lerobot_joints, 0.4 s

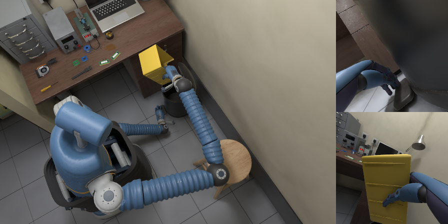R joints 96 21 -79 106 91 -39 13, 618 252 789, -24 44 -87, 32 88 35, 0, tips 14 33 145, 24 48 143, 6 47 141, -11 47 137. L joints 24 3 -20 46 -74 -83 138, 591 376 22, 28 62 -74, -5 -75 -65, 0, tips 15 -51 141, 24 -47 142, 5 -52 143, -11 -42 137. Torso joints 132. Camera 339 -466 2155, 13 34 -93, 87 -49 -6
{"right_j1.pos": 95.6, "right_j2.pos": 20.6, "right_j3.pos": -79.0, "right_j4.pos": 106.1, "right_j5.pos": 90.8, "right_j6.pos": -38.6, "right_j7.pos": 13.3, "right_grip.pos": 0, "right_thumb_x.pos": 13.5, "right_thumb_y.pos": 33.3, "right_thumb_z.pos": 144.9, "right_index_x.pos": 24.5, "right_index_y.pos": 47.6, "right_index_z.pos": 143.0, "right_middle_x.pos": 5.7, "right_middle_y.pos": 47.3, "right_middle_z.pos": 140.9, "right_ring_x.pos": -10.9, "right_ring_y.pos": 47.4, "right_ring_z.pos": 137.2, "left_j1.pos": 24.0, "left_j2.pos": 3.3, "left_j3.pos": -20.4, "left_j4.pos": 46.0, "left_j5.pos": -73.9, "left_j6.pos": -83.5, "left_j7.pos": 138.3, "left_grip.pos": 0, "left_thumb_x.pos": 14.7, "left_thumb_y.pos": -51.4, "left_thumb_z.pos": 140.9, "left_index_x.pos": 23.6, "left_index_y.pos": -47.1, "left_index_z.pos": 142.0, "left_middle_x.pos": 5.3, "left_middle_y.pos": -51.8, "left_middle_z.pos": 143.1, "left_ring_x.pos": -10.6, "left_ring_y.pos": -42.5, "left_ring_z.pos": 137.5, "t1.pos": 132.0}

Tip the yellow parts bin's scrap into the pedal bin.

{"right_j1.pos": 92.4, "right_j2.pos": 15.6, "right_j3.pos": -75.4, "right_j4.pos": 101.1, "right_j5.pos": 99.2, "right_j6.pos": -39.8, "right_j7.pos": 4.9, "right_grip.pos": 0, "right_thumb_x.pos": 16.6, "right_thumb_y.pos": 62.2, "right_thumb_z.pos": 138.9, "right_index_x.pos": 20.6, "right_index_y.pos": 36.6, "right_index_z.pos": 138.0, "right_middle_x.pos": 5.4, "right_middle_y.pos": 40.6, "right_middle_z.pos": 136.8, "right_ring_x.pos": -10.0, "right_ring_y.pos": 43.6, "right_ring_z.pos": 135.2, "left_j1.pos": 24.2, "left_j2.pos": 3.3, "left_j3.pos": -20.3, "left_j4.pos": 45.3, "left_j5.pos": -73.6, "left_j6.pos": -83.0, "left_j7.pos": 138.7, "left_grip.pos": 0, "left_thumb_x.pos": 15.6, "left_thumb_y.pos": -48.8, "left_thumb_z.pos": 141.6, "left_index_x.pos": 22.3, "left_index_y.pos": -43.4, "left_index_z.pos": 140.2, "left_middle_x.pos": 5.6, "left_middle_y.pos": -45.6, "left_middle_z.pos": 141.0, "left_ring_x.pos": -10.6, "left_ring_y.pos": -42.4, "left_ring_z.pos": 137.5, "t1.pos": 131.6}
